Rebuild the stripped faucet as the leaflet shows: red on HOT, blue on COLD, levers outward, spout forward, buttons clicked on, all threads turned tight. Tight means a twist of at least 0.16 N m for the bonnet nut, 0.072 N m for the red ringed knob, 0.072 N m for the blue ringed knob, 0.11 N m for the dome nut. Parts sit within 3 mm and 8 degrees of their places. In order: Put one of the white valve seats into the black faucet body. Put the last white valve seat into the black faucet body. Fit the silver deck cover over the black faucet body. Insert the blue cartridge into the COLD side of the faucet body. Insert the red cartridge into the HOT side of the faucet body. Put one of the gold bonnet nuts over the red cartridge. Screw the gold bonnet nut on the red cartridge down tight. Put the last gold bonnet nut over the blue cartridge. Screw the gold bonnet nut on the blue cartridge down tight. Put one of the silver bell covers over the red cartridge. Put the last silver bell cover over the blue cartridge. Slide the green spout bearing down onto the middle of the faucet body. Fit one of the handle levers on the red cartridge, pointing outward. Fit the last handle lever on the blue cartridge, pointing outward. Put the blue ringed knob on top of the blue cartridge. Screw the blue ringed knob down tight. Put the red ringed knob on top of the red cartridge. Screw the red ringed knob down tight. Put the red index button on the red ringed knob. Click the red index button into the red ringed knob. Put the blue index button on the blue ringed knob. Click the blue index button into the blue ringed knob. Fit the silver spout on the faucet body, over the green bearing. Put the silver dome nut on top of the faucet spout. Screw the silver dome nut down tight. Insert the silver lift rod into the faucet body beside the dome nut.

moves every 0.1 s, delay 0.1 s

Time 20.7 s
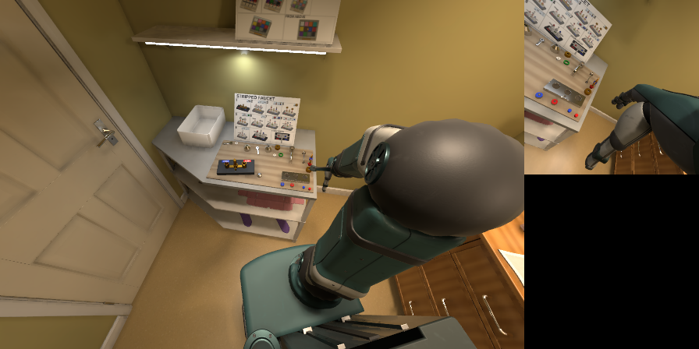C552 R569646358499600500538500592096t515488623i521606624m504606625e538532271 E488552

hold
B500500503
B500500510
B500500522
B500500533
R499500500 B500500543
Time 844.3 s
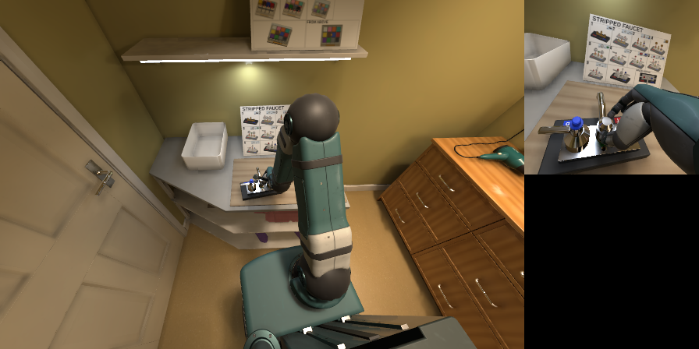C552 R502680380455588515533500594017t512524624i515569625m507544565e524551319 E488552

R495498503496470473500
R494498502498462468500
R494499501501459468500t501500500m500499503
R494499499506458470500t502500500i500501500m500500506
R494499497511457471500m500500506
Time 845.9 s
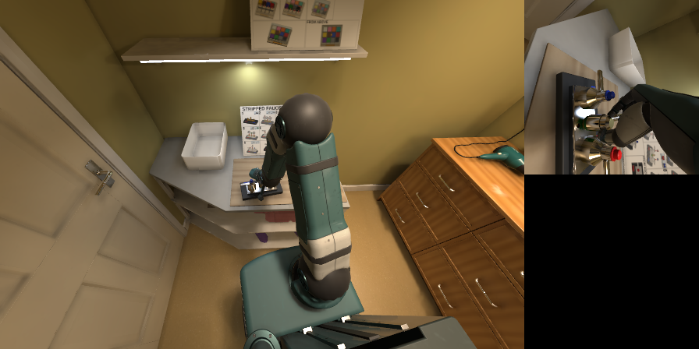C552 R500680380529590532425500566014t515527625i516568626m506543574e520549316 E488552

R500500501498503502500t500502499i500499499
R500500501497504503500t501509498i501492498m500500499
R501500502495508506500t501516495i502485496m500500497
R503499503489523515500t502521493i503481494
R504498504484538525500m500500497
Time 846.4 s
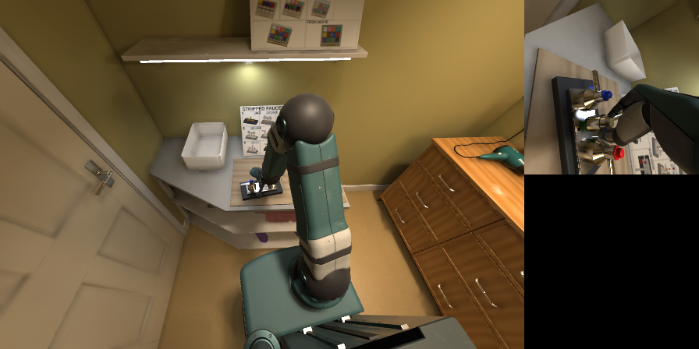C552 R500680380524594523433499575010t514529624i515565625m506543572e520549316 E488552

R506499504485546531500m500500497
R507500503489545531500t506520494i502482494m500500497
R505500501494530520500t509520494m500500497
R502500500498512508500
Rt512519494m500500497
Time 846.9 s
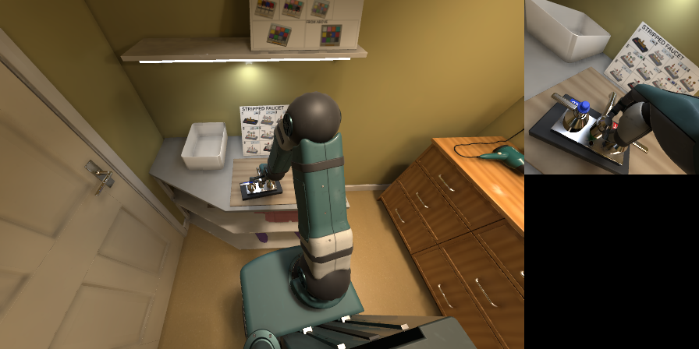C552 R501680380485599499493500600008t508531623i516563625m506544568e523549316 E488552

hold
Rt513519494m500500497
hold
hold
Rt507510498i500491498
Rt499500500i500499500m500500501
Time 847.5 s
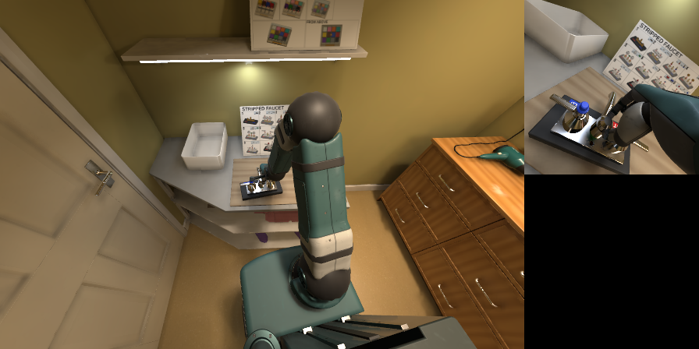C552 R501680380485599499494500600008t509531623i516564625m506544564e524549316 E488552

Rt500498500i500502500
Rt501496500i501504500
hold
Rt501498500i500502500
Rt501498500i500499500m500500501
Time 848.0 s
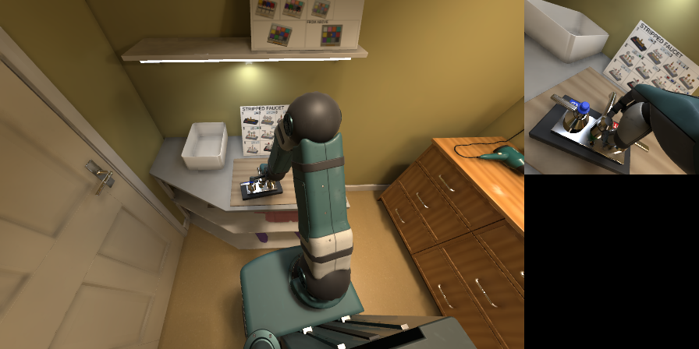C552 R501680380485599499494500600015t509527624i517568625m506544565e524549316 E488552

Rt503498500i499500500m500500505
R499500500501492494500t505498501i499501500m500500506
R497499500503477484500m500500506
R495499499506467477500t503499500m500500505
R495500498510463476500i499501500m500500502
R496501496513464477500t501500500m500500502
